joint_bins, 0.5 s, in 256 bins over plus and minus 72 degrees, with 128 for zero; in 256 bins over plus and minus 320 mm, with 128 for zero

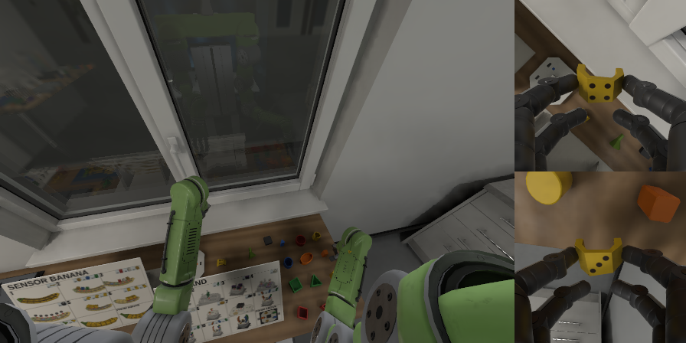R joints 38 -16 18 91 142 99 95, 332 -437 66, 6 -21 -98, 96 29 -1, 38, tips 18 -27 146, 18 27 146, -18 18 144, -18 -18 144. L joints -10 -35 78 80 112 136 -88, 469 200 323, 28 23 -93, 76 -65 7, 38, tips 19 27 147, 18 -27 147, -18 -21 145, -18 21 145. Torso joints 836. Base. Camera 112 -9 923, 68 -7 -73, -10 -100 0

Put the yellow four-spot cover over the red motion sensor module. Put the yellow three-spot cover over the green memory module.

127 132 138 124 128 148 74 46 128 128 128 128 128 128 128 128 128 128 128 128 128 128 128 128 128 128 128 46 128 128 128 128 128 128 128 128 128 128 128 128 128 128 128 128
